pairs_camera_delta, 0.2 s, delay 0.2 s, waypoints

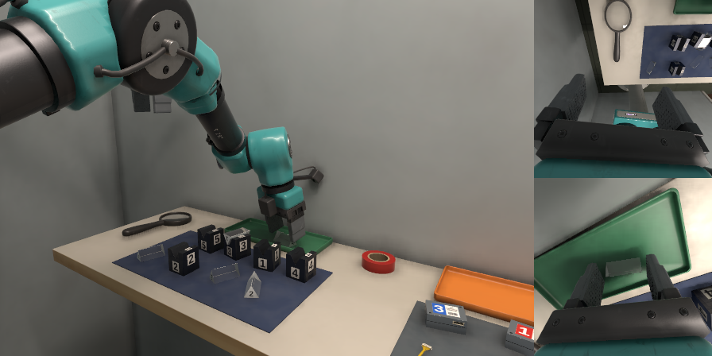R 43 114 780, 18 91 36, 64 17 -75, 60. L -267 -164 814, 0 98 22, 68 16 -71, 94. Camera 316, 0 -98 -22

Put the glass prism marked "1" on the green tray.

R: position x=-2 y=-31 z=-8 rotation rx=-1.5 ry=+3.0 rz=+2.7 grip=+6 | L: position x=+0 y=+0 z=+0
